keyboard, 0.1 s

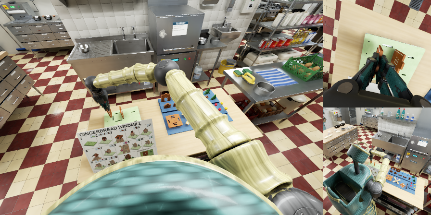R -417 673 566, 0 100 0, 96 0 27, 6. Base. Head -5 50. Camera 1677, 0 77 64, 100 0 0

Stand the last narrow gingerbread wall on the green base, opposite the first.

> f8 s2 q1 x6
